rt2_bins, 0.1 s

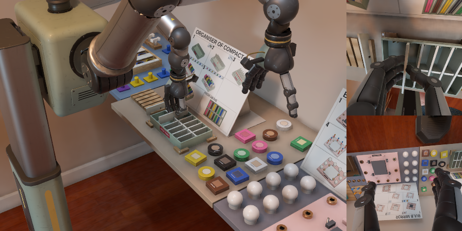R 389 -502 425, 0 0 -100, 0 100 0, 126, tips 0 -75 145, 23 74 147, 0 74 147, -23 74 147. L 458 66 66, -1 12 -99, 1 -99 -12, 0, tips 0 11 143, 23 -6 146, 0 -6 145, -23 -6 146. Base. Camera -323 -1212 1020, 43 72 -55, 85 -53 -3

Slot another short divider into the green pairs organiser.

0 128 128 128 128 128 128 0 128 128 128 128 128 128 128 128 128 128 128 128 128 128 126 128 128 128 255 128 128 128 128 128 128 128 128 128 128 128 128 128 128 128
